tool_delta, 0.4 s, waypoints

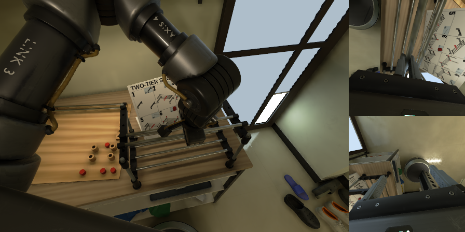R 482 313 154, 0 100 0, 34 0 -94, 110. L 42 438 296, -6 95 29, -20 -30 93, 10. Head 13 49. Camera 707, 0 76 65, 100 0 0

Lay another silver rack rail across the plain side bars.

R500500500 L500498509500500500490
